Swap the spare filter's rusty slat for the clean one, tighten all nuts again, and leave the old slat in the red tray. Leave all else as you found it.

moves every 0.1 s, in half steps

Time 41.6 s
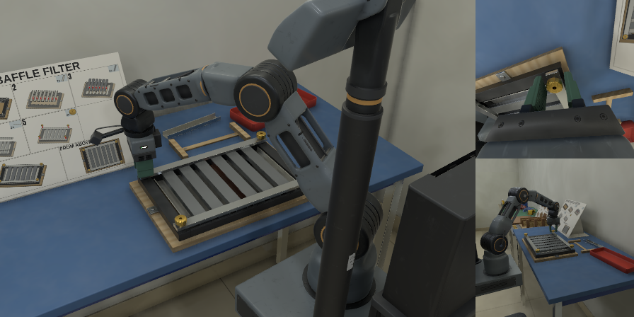C534 R442680505500600500467500594033e513606465

R500498500502612501500
R500500500500612500500
R500500500500612500500
R502500501500612500500
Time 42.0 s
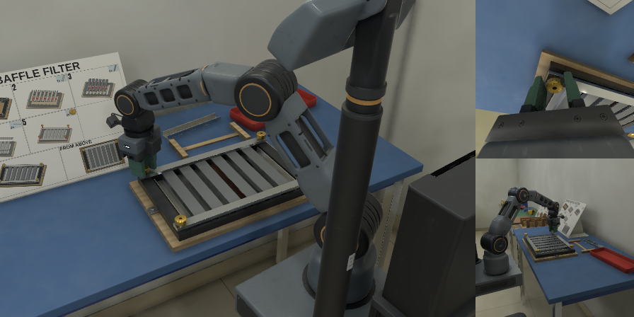C534 R442680505500600500558500581033e513606465

R500500500500610500500
R500500500501610498500
R500500500501612498500
R500500500502612501500
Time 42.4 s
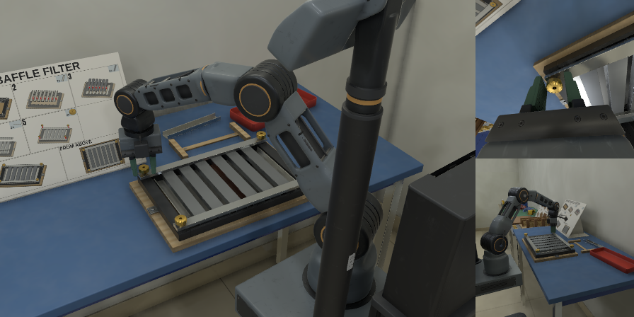C534 R442680505500600500599500511033e513606465

R500500500502612501500
R500498500500612500500
R500500500500612500500
R500500500502610499500
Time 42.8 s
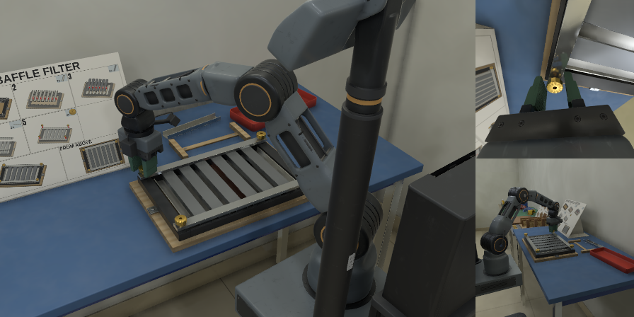C534 R442680505500600500574500433033e513606465

R500500500502610499500
R500500500500612500500
R502500501500588500467
R500500500500542500500
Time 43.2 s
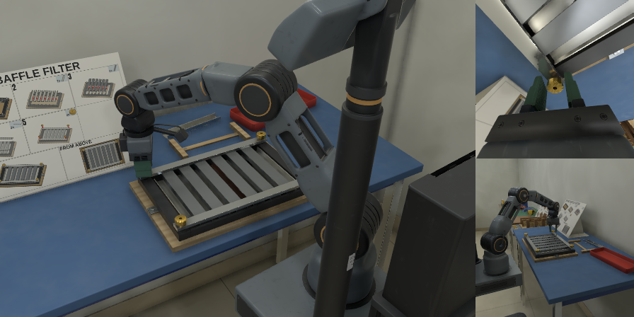C534 R442680505500600500506500400033e513606465

hold
R500500500
hold
hold
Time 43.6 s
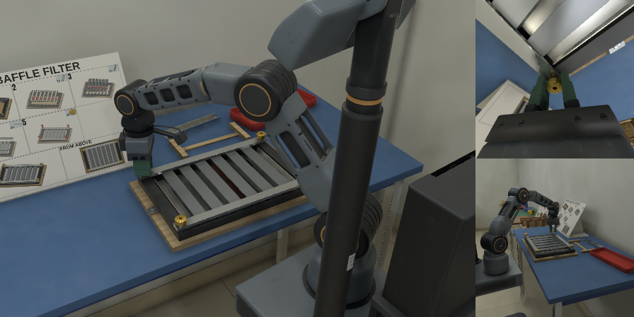C534 R442680505500600500501500400024e513606465

hold
hold
R500500500500474500500
R500498500500430500500
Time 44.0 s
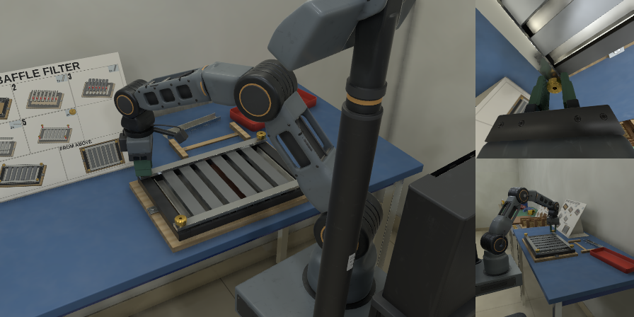C534 R442680505500600500517500401023e513606465

R500498500500400500500
R500500500499390502500
R500500500498388501500
R500498500498388499500
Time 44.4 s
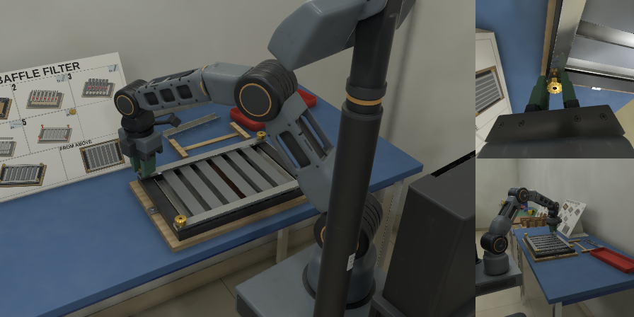C534 R442680505500600501584500446023e513606465

R500498500498388499500
R500498500498388499500
R500498500498390499500
R500500500498390499500
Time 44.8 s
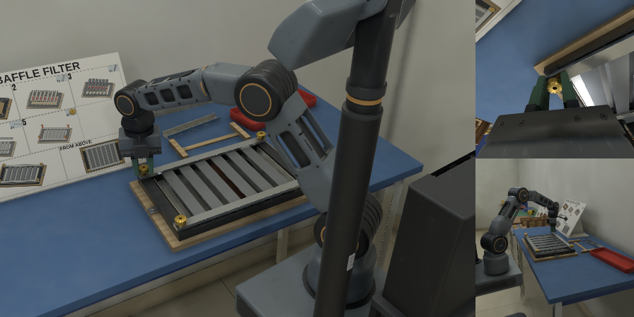C534 R442680505500600501596500526023e513606465

R502500501498388499500
R502500501498388499500
R502498501498388499500
R502498501498388499500
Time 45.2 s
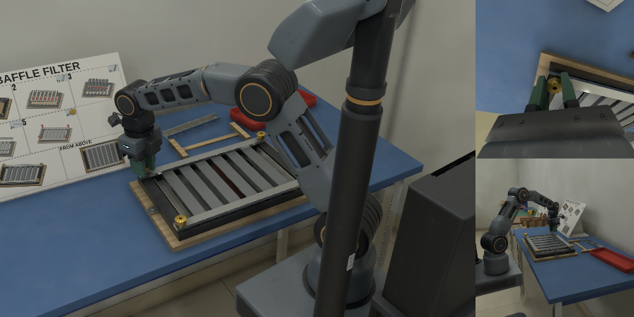C534 R442680505499600501544500590023e513606465

R502498501499388498500
R502500501499390498500
R502500501498390499500
R502500501498388499500
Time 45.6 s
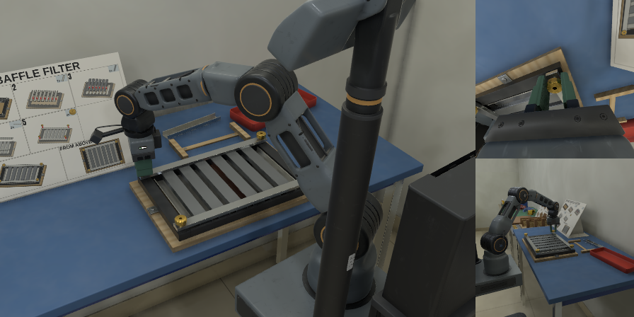C534 R442680504500600501462499593023e513606465

R502498501498388499500
R502498501498388499500
R502498501498388499500
R502500501498388499500
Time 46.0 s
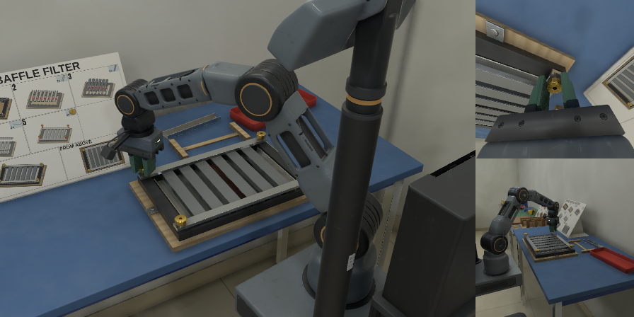C534 R442680504499600500409499542023e513606465

R500500500498388499500
R500500500500388500500
R500498500500388500500
R500494500500390500500
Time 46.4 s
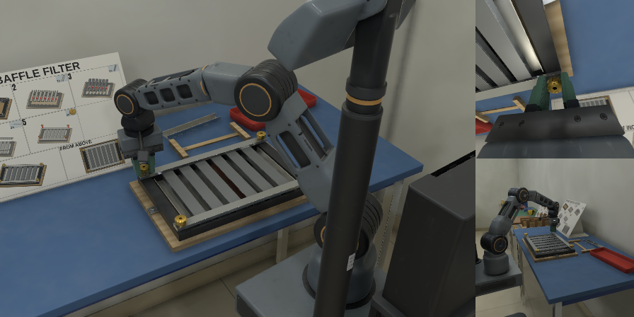C534 R442680505500600500413500451023e513606465

R500494500500414500500
R500496500500458500500
hold
hold
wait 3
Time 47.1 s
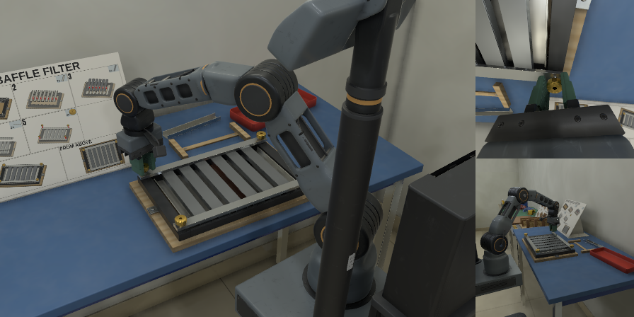C534 R442679505500600500430501428023e513606465

R502500501
hold
R500500500
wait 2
R500488500
R500478500500504500500
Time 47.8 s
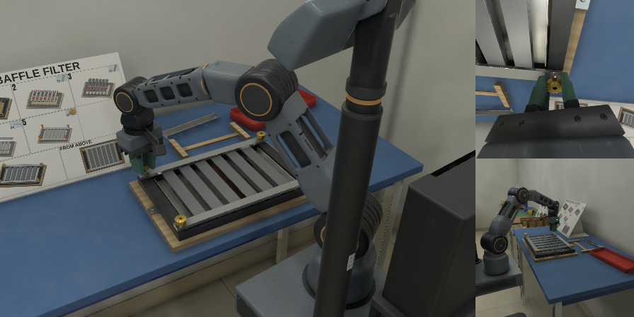C534 R442678505500600500430501428023e514606465

R497474497500522500500
R491476495500544500500
R486486492500566500500
R482496491500582500500
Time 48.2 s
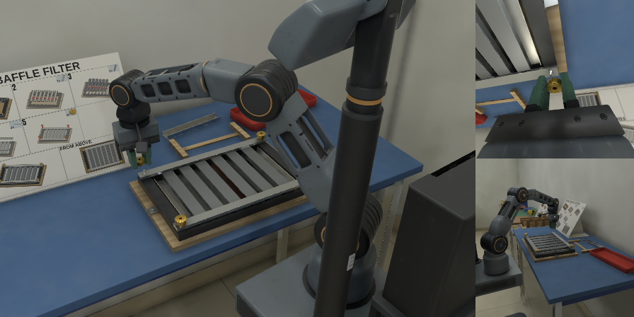C534 R440674503500600500408500461023e513606464

R480500488500590500500
R480500488502592501500
R480500488502594501500
R480500490500594500500
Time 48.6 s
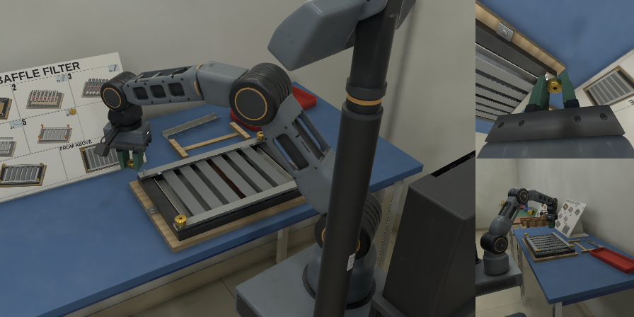C534 R436674501500600500404500530023e511607464

R480500490500592500500
R480500488500592500500
R480498488500594500500
R480500490500594500500
